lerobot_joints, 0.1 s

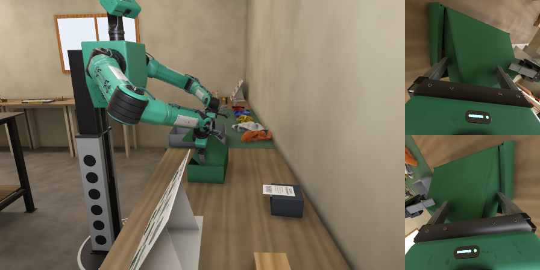R joints 63 58 -93 114 88 -40 57, 482 -157 152, 6 60 -80, -15 -78 -60, 110. L joints 61 39 -88 106 84 -48 59, 498 25 153, -4 -61 -79, 1 -79 61, 110. Torso joints 763. Base. Camera 553 -1357 569, -7 96 -28, 100 6 -2
{"right_j1.pos": 63.2, "right_j2.pos": 57.6, "right_j3.pos": -93.2, "right_j4.pos": 113.6, "right_j5.pos": 88.1, "right_j6.pos": -40.1, "right_j7.pos": 56.8, "right_grip.pos": 100, "left_j1.pos": 61.0, "left_j2.pos": 38.8, "left_j3.pos": -87.6, "left_j4.pos": 105.8, "left_j5.pos": 84.3, "left_j6.pos": -48.1, "left_j7.pos": 59.1, "left_grip.pos": 100, "t1.pos": 762.8, "forward.pos": 0.0, "left.pos": 0.0, "turn_left.pos": 0.0}

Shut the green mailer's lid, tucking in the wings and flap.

{"right_j1.pos": 66.7, "right_j2.pos": 57.6, "right_j3.pos": -95.9, "right_j4.pos": 117.5, "right_j5.pos": 78.9, "right_j6.pos": -43.8, "right_j7.pos": 63.4, "right_grip.pos": 100, "left_j1.pos": 58.8, "left_j2.pos": 40.6, "left_j3.pos": -87.5, "left_j4.pos": 107.3, "left_j5.pos": 81.2, "left_j6.pos": -44.2, "left_j7.pos": 59.9, "left_grip.pos": 100, "t1.pos": 762.0, "forward.pos": 0.2, "left.pos": -0.1, "turn_left.pos": 0.0}
